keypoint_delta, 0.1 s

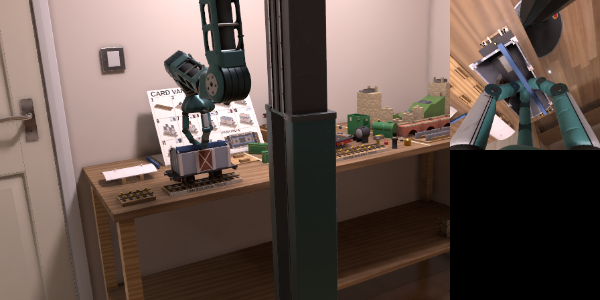R -91 297 1334, 2 99 -12, -56 -9 -82, 6, tips 0 -9 152, 13 7 153, -8 5 151. Base. Camera 436, -2 24 97, 100 7 0

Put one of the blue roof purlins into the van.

R499502502497499495503500505t501504498i489492494m507501498 B500500500
